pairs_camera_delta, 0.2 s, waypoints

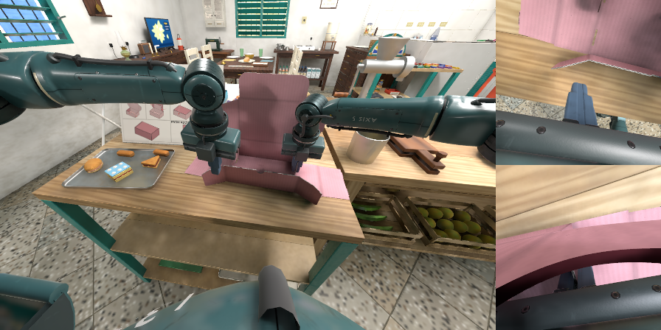R 158 9 546, 3 66 75, 98 14 -16, 2. L -81 10 418, -7 64 76, 97 21 -9, 0. Base. Camera 1191, 0 -77 -64

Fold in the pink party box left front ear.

R: position x=+2 y=+12 z=+14 rotation rx=-0.4 ry=+0.1 rz=-0.1 grip=+1 | L: position x=-8 y=+31 z=+17 rotation rx=-0.6 ry=-1.0 rz=+1.2 | base forward=+0 left=+0 turn_left=+0.0
